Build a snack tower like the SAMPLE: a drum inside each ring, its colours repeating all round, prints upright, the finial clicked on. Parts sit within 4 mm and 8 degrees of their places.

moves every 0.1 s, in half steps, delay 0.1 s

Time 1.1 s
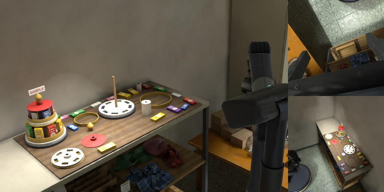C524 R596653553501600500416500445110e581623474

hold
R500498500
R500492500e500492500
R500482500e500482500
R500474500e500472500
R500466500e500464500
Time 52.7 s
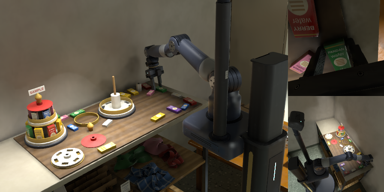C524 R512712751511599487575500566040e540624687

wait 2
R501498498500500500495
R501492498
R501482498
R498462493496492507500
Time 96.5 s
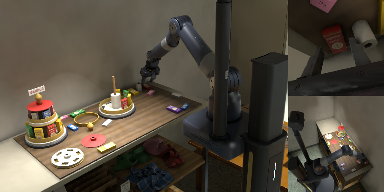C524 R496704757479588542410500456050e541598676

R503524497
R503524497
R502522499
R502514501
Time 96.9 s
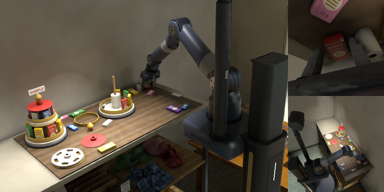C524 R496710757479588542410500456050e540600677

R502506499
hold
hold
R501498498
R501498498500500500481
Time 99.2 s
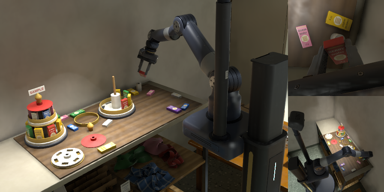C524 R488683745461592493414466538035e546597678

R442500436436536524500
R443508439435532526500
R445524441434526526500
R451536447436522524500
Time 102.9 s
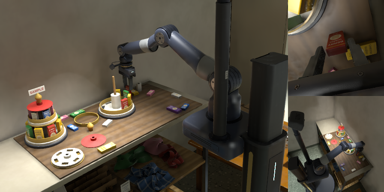C524 R468697724500600500444500583046e523606667

hold
hold
R502498499500500500485
hold
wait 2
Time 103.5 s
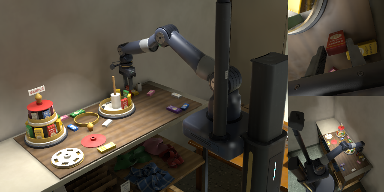C524 R469697724500600500444500583036e523606667

hold
R502498501500500500495
R501492498502498501500
R501480498502496501500
R499456496502486501500
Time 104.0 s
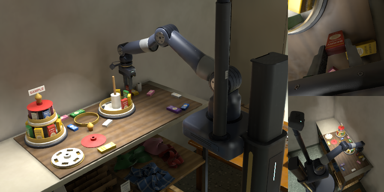C524 R468696724500600500444500583035e523605667

R494432492502468501500
R482416482504450499500
R470412470507434498500
R457422457507426498500
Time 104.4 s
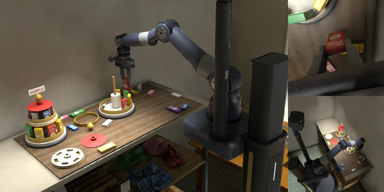C524 R465681722500600503422498563035e524599664

R444432445507424498500
R437452439507426496500
R432466435507424496500
R435488440507426496500
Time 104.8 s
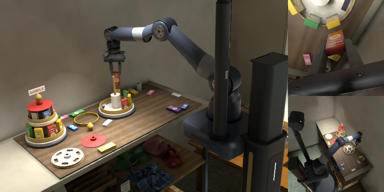C524 R452668710499600508400498510035e520594655

R444512445507428496500
R460540459508432494500
R483564480508436494500
R499568496506446495500
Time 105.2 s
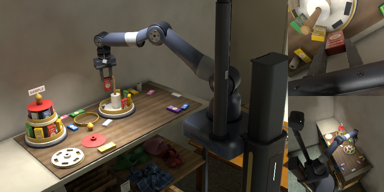C524 R441673699498599513410504457035e513597649

R504548501502462499500
R504526499502478499500
R504510499
R502500499500498500500
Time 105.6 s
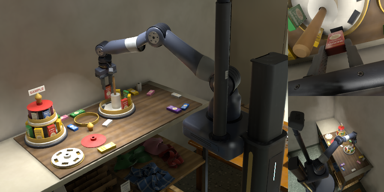C524 R441683699497599515424507436035e512599649

hold
hold
hold
R502514501502500501500
R501530504502500499500
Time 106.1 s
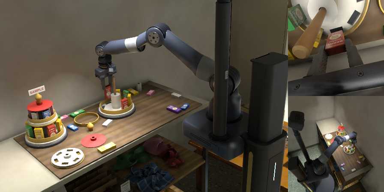C524 R441683700496599515424507436035e512599649

R498532506
R498524506
R501518502
R502510501
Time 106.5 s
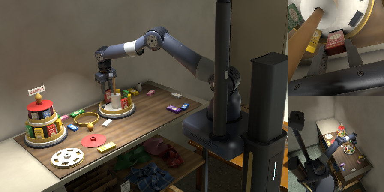C524 R440690701497599516424508436035e510603650

R502504494
R502502488
R500502492496500499500
R501504498490500497500
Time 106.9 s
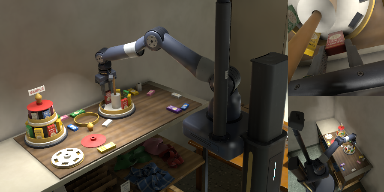C524 R440692700497599517424509436035e510603649

R500506506482500497500
R499508510480500498500
R501508511482500497500
R501504509488500498500
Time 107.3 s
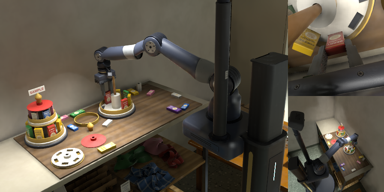C524 R440693702500600506424504435035e508611653

R503502505494500500500
hold
hold
R502498501500500500515
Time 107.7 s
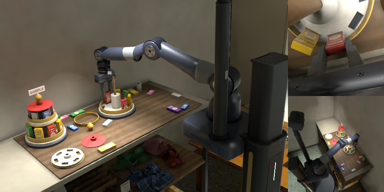C524 R439694703501600501424501435035e508617656

hold
hold
hold
hold
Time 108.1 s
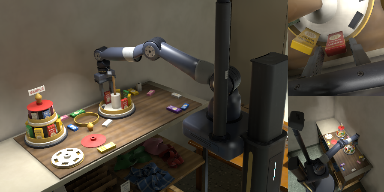C524 R439694703501600501424501435050e508617656

R502488499
R503474497500498500500
R504454487502492499500
R505442470504484495500
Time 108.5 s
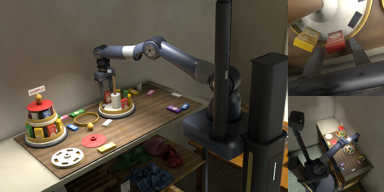C524 R439690702501600501425502434050e508616656

R505446437505472489500
R505462408507462485500
R504478384507456483500
R506496376507454483500
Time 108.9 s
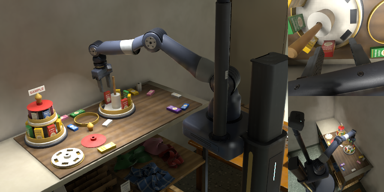C524 R440680687509599507443511419050e508604647

R508508373506454481500
R507512375504454480500
R506518372500454479500
R506522372501456477500
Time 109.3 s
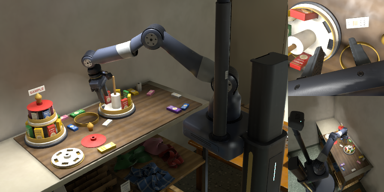C524 R440682659519597516477520405050e506596630

R506526372501456477500
R507526375499456477500
R506528376497456474500
R506532378496458474500
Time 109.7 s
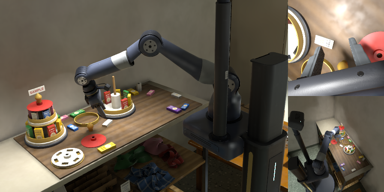C524 R441688631530592524514521403050e502598614

R506536378493460475500
R505538380493460475500
R507542383494460473500
R505544395494464473500
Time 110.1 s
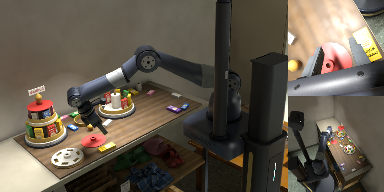C524 R441695607538587530543512411050e496609598

R504536426494474479500
R506526454495484488500
R504512480497494495500
hold
